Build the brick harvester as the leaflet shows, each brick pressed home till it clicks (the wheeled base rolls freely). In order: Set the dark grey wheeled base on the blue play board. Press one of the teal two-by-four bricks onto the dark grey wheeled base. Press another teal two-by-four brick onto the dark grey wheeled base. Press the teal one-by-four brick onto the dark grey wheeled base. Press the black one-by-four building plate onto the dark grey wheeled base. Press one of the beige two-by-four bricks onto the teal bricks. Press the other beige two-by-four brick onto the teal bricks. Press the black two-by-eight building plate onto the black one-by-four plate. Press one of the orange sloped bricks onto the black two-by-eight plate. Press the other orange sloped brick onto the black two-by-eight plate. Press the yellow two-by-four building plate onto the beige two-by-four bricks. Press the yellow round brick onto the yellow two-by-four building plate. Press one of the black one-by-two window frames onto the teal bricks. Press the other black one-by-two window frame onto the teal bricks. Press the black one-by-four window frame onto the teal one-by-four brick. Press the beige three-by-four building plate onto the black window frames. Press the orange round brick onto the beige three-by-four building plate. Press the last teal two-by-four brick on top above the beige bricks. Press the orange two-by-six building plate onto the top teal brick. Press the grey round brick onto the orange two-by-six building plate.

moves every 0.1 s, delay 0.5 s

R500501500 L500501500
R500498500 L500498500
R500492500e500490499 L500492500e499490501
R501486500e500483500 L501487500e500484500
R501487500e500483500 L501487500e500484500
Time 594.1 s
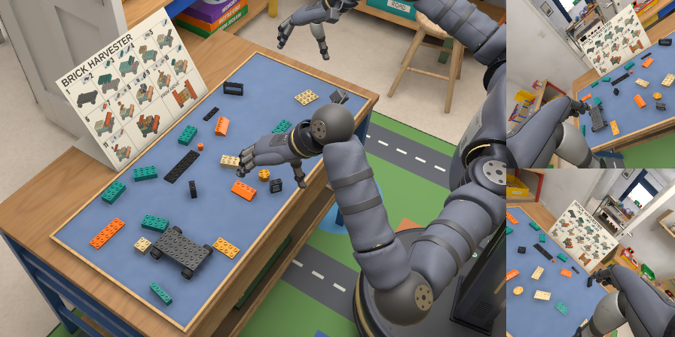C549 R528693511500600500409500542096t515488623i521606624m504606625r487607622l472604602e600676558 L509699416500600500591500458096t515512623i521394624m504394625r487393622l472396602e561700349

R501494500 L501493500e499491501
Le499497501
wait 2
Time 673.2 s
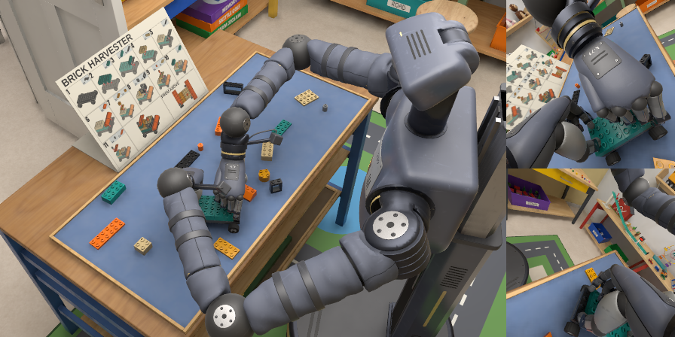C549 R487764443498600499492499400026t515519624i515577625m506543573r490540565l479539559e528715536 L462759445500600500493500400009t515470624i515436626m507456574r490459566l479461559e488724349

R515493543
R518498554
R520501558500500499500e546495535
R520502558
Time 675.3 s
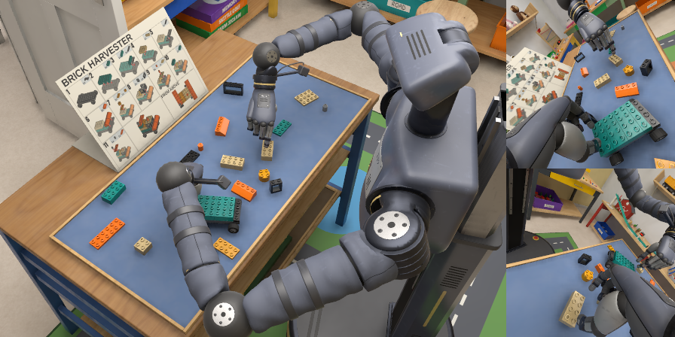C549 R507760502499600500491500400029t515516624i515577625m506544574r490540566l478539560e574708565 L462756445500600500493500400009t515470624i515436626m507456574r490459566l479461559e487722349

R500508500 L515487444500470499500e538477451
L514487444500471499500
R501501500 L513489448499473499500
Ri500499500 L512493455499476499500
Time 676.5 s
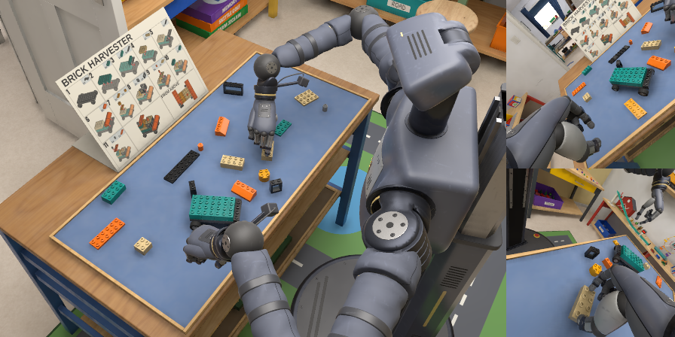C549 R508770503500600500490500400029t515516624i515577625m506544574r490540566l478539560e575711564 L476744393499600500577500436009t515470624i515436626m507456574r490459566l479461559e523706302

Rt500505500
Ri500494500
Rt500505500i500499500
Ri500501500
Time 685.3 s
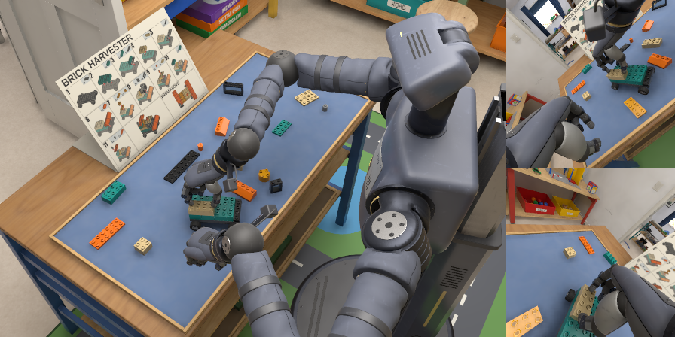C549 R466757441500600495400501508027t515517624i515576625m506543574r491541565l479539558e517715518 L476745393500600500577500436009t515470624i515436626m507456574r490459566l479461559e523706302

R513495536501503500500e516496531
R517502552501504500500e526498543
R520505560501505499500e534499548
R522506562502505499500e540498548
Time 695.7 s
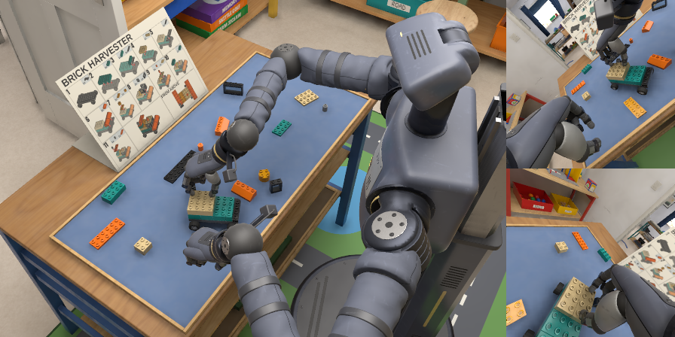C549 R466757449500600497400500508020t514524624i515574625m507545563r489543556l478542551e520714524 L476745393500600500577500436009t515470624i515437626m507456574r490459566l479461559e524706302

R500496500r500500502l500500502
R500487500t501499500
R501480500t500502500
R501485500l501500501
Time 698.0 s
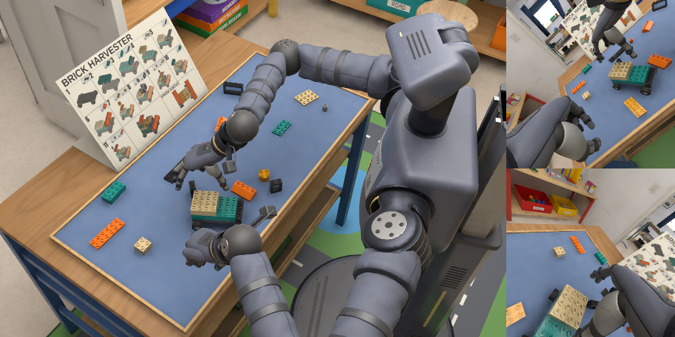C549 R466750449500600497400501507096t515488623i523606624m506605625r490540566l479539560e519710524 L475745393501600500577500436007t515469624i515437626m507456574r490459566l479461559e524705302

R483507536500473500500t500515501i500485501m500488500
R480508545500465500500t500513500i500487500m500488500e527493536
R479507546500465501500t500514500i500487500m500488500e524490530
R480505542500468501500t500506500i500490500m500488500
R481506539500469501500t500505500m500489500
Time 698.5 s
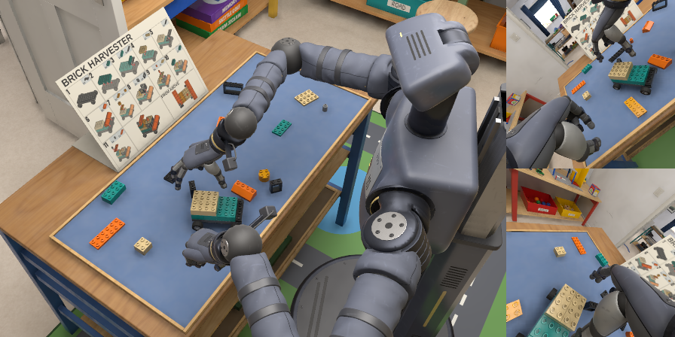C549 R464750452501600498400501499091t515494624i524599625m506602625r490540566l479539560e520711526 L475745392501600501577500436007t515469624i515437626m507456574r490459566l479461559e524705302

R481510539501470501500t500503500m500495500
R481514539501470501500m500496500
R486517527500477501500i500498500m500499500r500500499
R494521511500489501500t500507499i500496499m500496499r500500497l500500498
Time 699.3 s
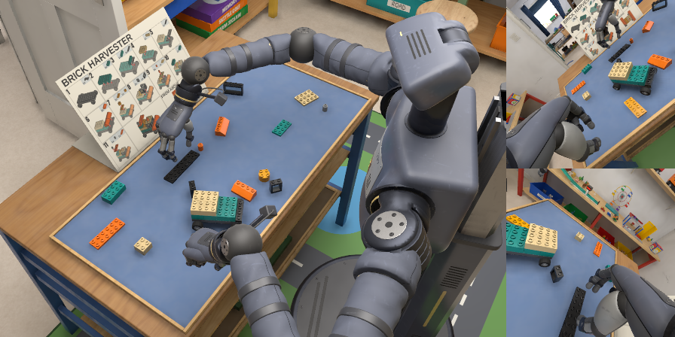C549 R447757487501600499441500419047t515516624i523577625m506578625r490540566l479539560e531712540 L475745393500600500577500436007t515469624i515437626m507456574r490459566l479461559e524705302

hold
R500505500
R501512501500499500500
R501518501
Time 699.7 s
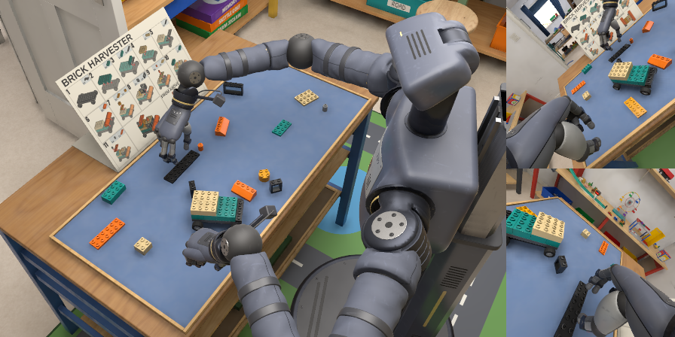C549 R447763488500600500446500416044t515518624i524577625m506577625r490540566l479539560e531716538 L475745393500600500577500436007t515469624i515437626m507456574r490459566l479461559e524705302

R500519501
R500518501
R500515500
R500510500
hold
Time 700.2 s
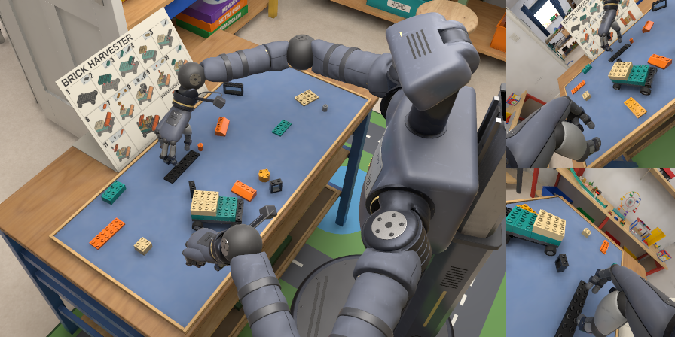C549 R447765488500600500446500416046t515516624i524578625m506577625r490540566l478539560e531717538 L475745392501600500577500436007t515469624i515437626m507456574r490459566l479461559e524705302

R501504501
hold
Rt500501500
Rt500505500i500495500m500496500
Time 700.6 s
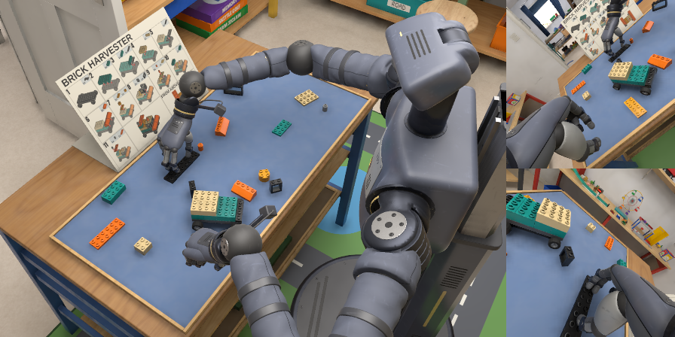C549 R447772489500600500447500416046t515516624i524578625m506577625r490540566l478539560e531721537 L475745393501600500577500436007t515469624i515437626m507456574r490459566l479461559e524705302

hold
Rt500505500m500499500
R501503502t500499500i500495500m500501500
hold
Ri500495500
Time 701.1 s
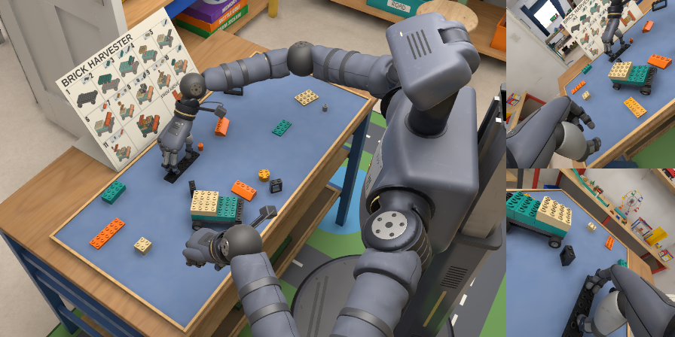C549 R447773488500600499446499416046t515517624i524578625m506577625r490540566l478539560e531721537 L475745392500600501577500436007t515469624i515437626m507456574r490459566l479461559e524705302

Rt500504500i500498500m500499500r500500499
Rt501511498i499495499m500495499r500500497l501500498
Rt501517496i499492498m500492498l501500497
Rt501517496r500500497
Rr500500497l501500497
Rr500500497
Rr500500497l500500498
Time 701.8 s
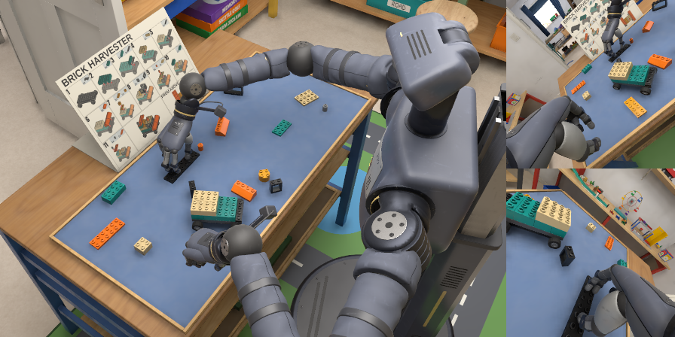C549 R447773488500600499446499416040t515520624i524573626m506576625r490540566l478539559e531721537 L475745392501600501577500436007t515469624i515437626m507456574r490459566l479461559e524705302

Rr500500497l500500498
hold
R500497502r500501497l500501498e499492502
R500485502
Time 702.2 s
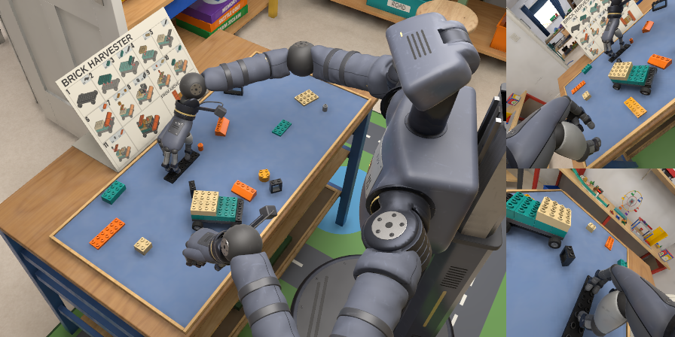C549 R447773488500600499446499416039t516521624i524573625m506576625r490540562l479539556e531721537 L475745392500600501577500436007t515469624i515437626m507456574r490459566l479461559e524705302

R501467500
R502453498r500501499l500501499
R512453488500496500500
R526462473500491500500e502481507
R536477462500489500500r499501499l500501499e504487507 L499502506500503500500
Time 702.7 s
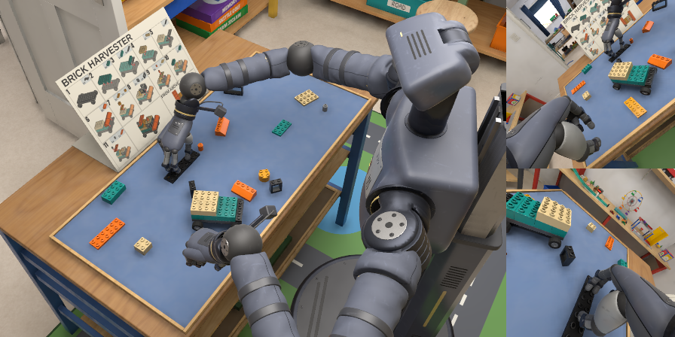C549 R447772489500600500446500416039t516521624i524573625m506576625r490540559l479540553e531720537 L475745392501600500577500436007t515469624i515437626m507456574r490459566l479461559e524705302

R541491456500487500500e502496503 L497502516500508500500
R543500455500486499500 L493502530500515500500
R543502455500486499500 L489503543500522501500
R543503454500486499500e494500494 L488503551500527501500
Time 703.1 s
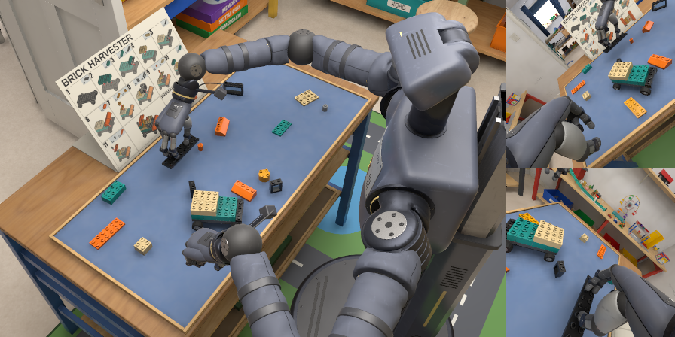C549 R449754487500600500448500414039t516521624i524573625m506576625r490541557l478541552e531713540 L475745393501600500577500436007t515469624i515437626m507456574r490459566l479461559e524705302

R544503454500486499500e491498491 L487503556500529500500
R540506457499487500500 L487502558500530500500
R534513464499488500500 L487503558500530501500
R523519476500492499500 L487505555501528501500e468504556
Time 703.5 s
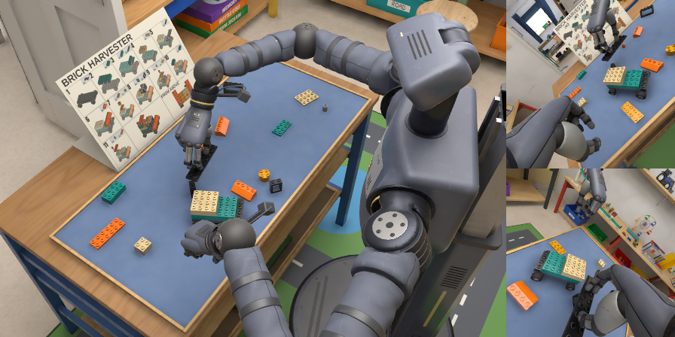C549 R466748468499600500466500406039t516521624i524573625m506576625r490542556l478542551e532710542 L474745400501600500568500427007t515469624i515437626m507456574r490459566l479461559e517709306

R510521490 L489508550501526501500
R502516499 L493513534500518501500
R500508501499500500500 L497517514500508501500
L499515501
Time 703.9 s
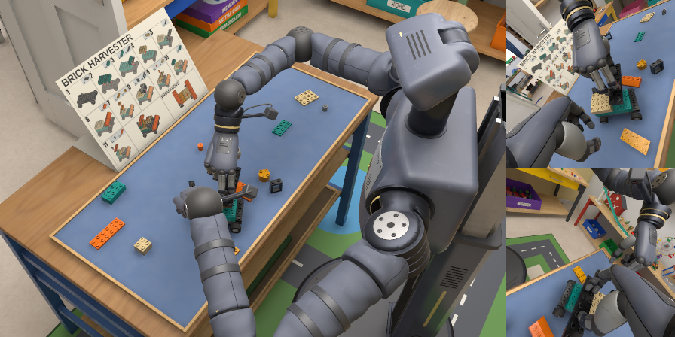C549 R485749448499600500486500401039t516521624i524573625m506576625r490542556l478542551e529711538 L468746424501600500531499405007t515469624i515437626m507456574r490459566l479461559e497716327

hold
L500502499
hold
hold
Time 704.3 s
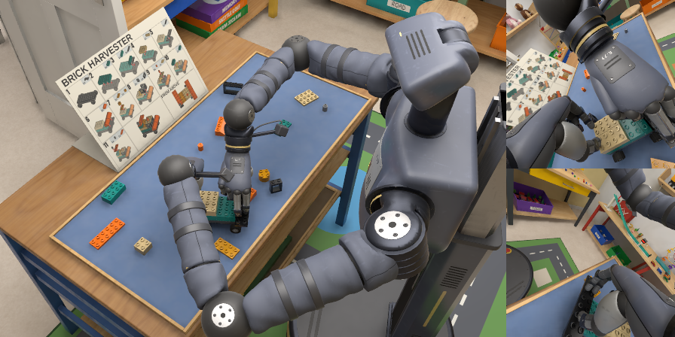C549 R491757442500600500493501400039t516521624i524573625m506576625r490542556l478542551e528716535 L463750445500600499494499400007t515469624i515437626m507456574r490459566l479461559e487719349

hold
hold
L500501499
hold
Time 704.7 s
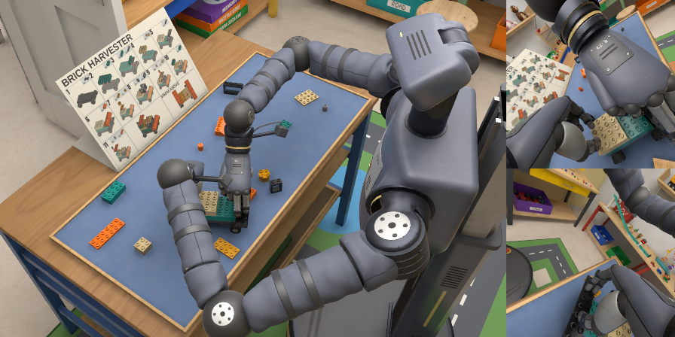C549 R491757442500600500493500400039t516521624i524573625m506576625r490542556l478542551e528716535 L463753445500600500493500400007t515469624i515437626m507456574r490459566l479461559e487721349

hold
hold
L500504500
L500509500
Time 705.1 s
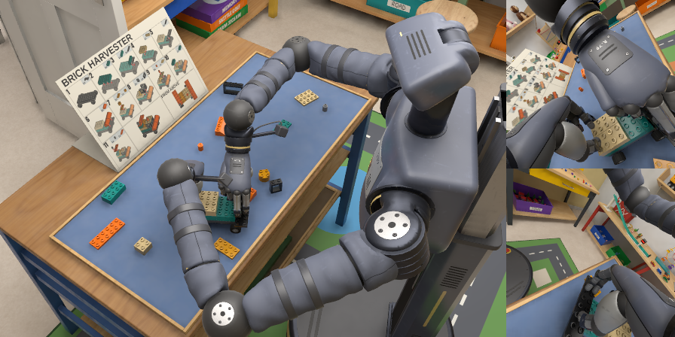C549 R491757442500600500493500400039t516521624i524573625m506576625r490542556l478542551e528716535 L463753445500600500493500400007t515469624i515437626m507456574r490459566l479461559e487721349

L500513500500500499500
L500513501
L501511501
hold
L500506499
Li500498500
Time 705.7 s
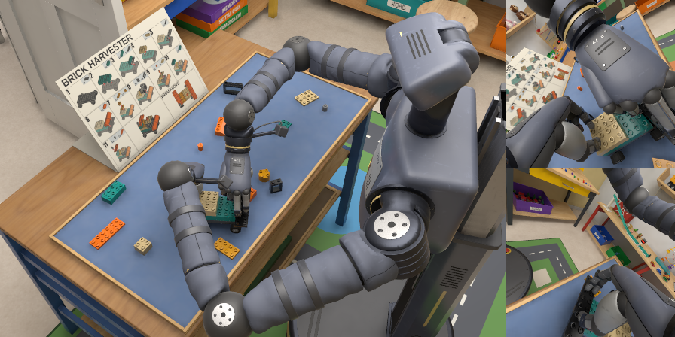C549 R491757442500600500493500400039t516521624i524573625m506576625r490542556l478542551e528716535 L463756445500600500493500400007t515469624i515437626m507456574r490459566l479461559e487721349

hold
Lt501502501
L500506499i499498501
hold
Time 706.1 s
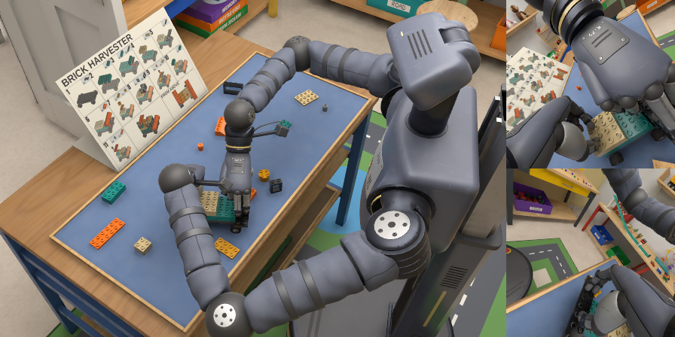C549 R491757442500600500493500400039t516521624i524573625m506576625r490542556l478542551e528716535 L463757445500600500493500400006t515468624i516438625m507456574r490459566l479461559e488723349

Lt500503501
hold
Lt501504501
hold
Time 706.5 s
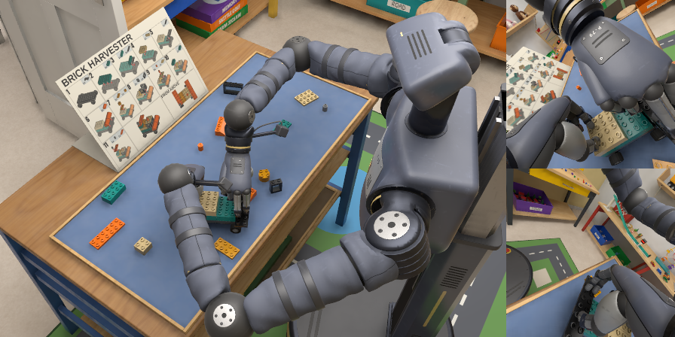C549 R491757442500600500493500400039t516521624i524573625m506576625r490542556l478542551e528716535 L463757445500600500493500400006t515468624i516438625m507456574r490459566l479461559e488723349

R499502501
R498503503501501499500
R499504503501501498500 Lt501505501i499497501
R499504501
R499505500
R500506500
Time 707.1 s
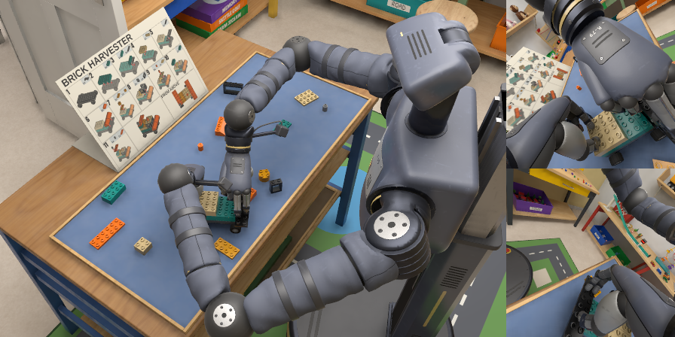C549 R491757442500600500493500400039t516521624i524573625m506576625r490542556l478542551e528716535 L463757445500600500493500400006t515468624i515438625m507456574r490459566l479461559e488723349

R500507500 Lt501505500i499496500
R499509500
R498508501
R498505501 Lt501505501i499495501
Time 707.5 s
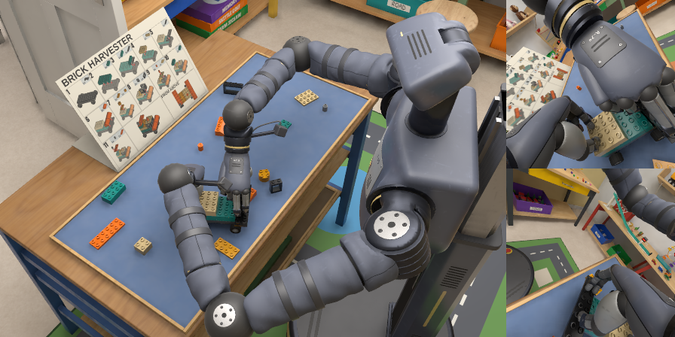C549 R491758443502600501492501400039t516521624i524573625m506576625r490542556l478542551e528716535 L463757445500600500493500400006t515468624i515438626m507456574r490459566l479461559e488723349

R498503501
R499503500
R499503499 Lt501506502
R499503498 L500507499
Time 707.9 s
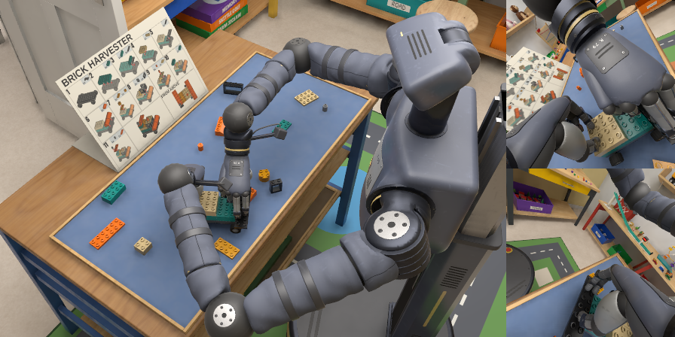C549 R491760443502600501492501400039t516521624i524573625m506576625r490542556l478542551e528718535 L463757445500600501493501400006t515469624i515438625m507456574r490459566l479461559e488723349

hold
R499503499
L500507498i499496501
R499503500
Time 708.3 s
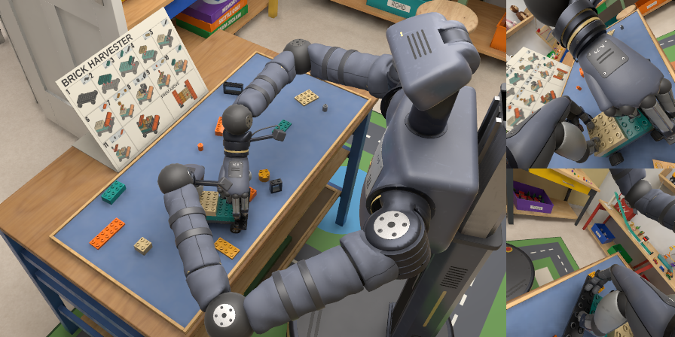C549 R491762443502600501492501400039t516521624i524573625m506576625r490542556l478542551e529718535 L463757445500600501493501400006t515469624i515438625m507456574r490459566l479461559e488723349

R499504501
R499505501
R499505501500500500500 Lt502507502
hold
